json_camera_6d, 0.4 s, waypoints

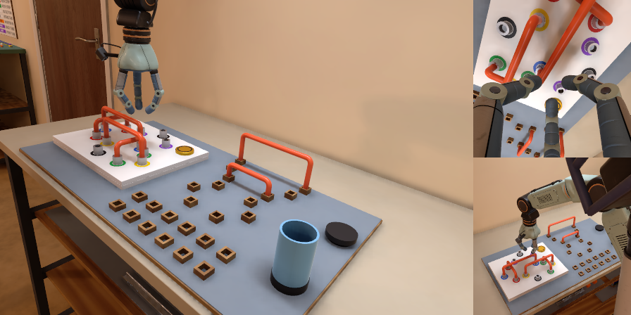R -236 -124 790, -9 91 41, 65 -26 72, 30, tips 0 -24 147, 19 11 147, -20 11 147. Base. Camera 362, 9 -91 -40
{"arm": {"position": [-0.236, -0.124, 0.790], "rotation": [-0.759, -0.330, 0.562, 0.645, -0.264, 0.717], "gripper": 0.030, "thumb": [0.000, -0.024, 0.147], "index": [0.019, 0.011, 0.147], "middle": [-0.020, 0.011, 0.147]}, "base": [0.000, 0.000, 0.000]}

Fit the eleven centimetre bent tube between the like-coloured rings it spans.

{"arm": {"position": [-0.093, -0.076, 0.730], "rotation": [-0.759, -0.327, 0.563, 0.646, -0.264, 0.717], "gripper": 0.032, "thumb": [0.000, -0.024, 0.147], "index": [0.020, 0.012, 0.147], "middle": [-0.021, 0.011, 0.146]}, "base": [0.000, 0.000, 0.000]}
